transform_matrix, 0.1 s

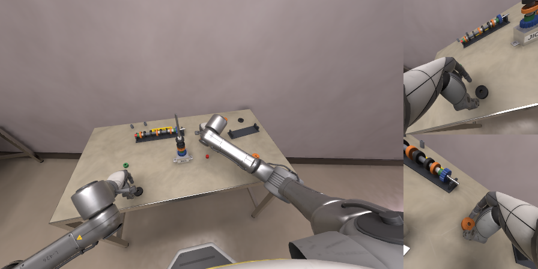R 690 -126 778, -1 9 -100, 100 5 0, 20, tips 14 25 134, 16 76 135, 7 47 76, -11 44 67. L 443 228 809, 2 -9 -100, -98 -19 0, 31, tips 13 -18 134, 16 -84 135, 7 -47 80, -11 -44 71. Base. Camera 134 -14 1403, 68 -13 -72, -19 -98 0
right matrix: -0.054 0.999 -0.009 0.690 0.994 0.054 0.090 -0.126 0.090 -0.004 -0.996 0.778; gripper: 0.020; thumb: 0.014 0.025 0.134; index: 0.016 0.076 0.135; middle: 0.007 0.047 0.076; ring: -0.011 0.044 0.067
left matrix: 0.188 -0.982 0.021 0.443 -0.978 -0.189 -0.087 0.228 0.090 -0.004 -0.996 0.809; gripper: 0.031; thumb: 0.013 -0.018 0.134; index: 0.016 -0.084 0.135; middle: 0.007 -0.047 0.080; ring: -0.011 -0.044 0.071
base: 0.000 0.000 0.000

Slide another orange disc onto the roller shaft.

right matrix: -0.071 0.997 -0.012 0.688 0.993 0.072 0.089 -0.126 0.090 -0.006 -0.996 0.803; gripper: 0.005; thumb: 0.014 0.037 0.132; index: 0.018 0.064 0.133; middle: 0.007 0.047 0.073; ring: -0.011 0.044 0.064
left matrix: 0.188 -0.982 0.021 0.443 -0.978 -0.189 -0.087 0.228 0.089 -0.004 -0.996 0.810; gripper: 0.032; thumb: 0.013 -0.017 0.134; index: 0.016 -0.083 0.135
